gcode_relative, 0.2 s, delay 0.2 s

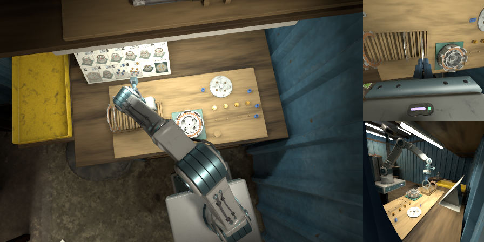R 534 202 188, 4 -18 -98, -4 -98 18, 2. Base. Camera 284 122 1128, 18 -5 -98, -23 -97 0

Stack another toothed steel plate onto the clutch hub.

G91 G1 X-17.8 Y-14.2 Z4.9 A-7.5 B-1.1 C2.3 S0.0
